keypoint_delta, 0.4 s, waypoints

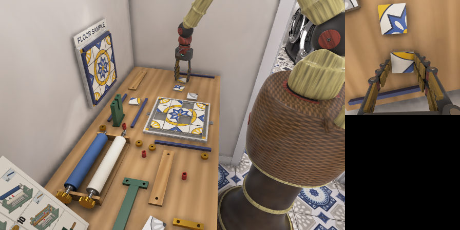R 80 619 1159, 0 100 -1, -92 0 39, 54. Base. Camera 646, 2 62 79, 100 -3 0

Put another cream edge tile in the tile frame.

R500492500491500503509500495 B500500500
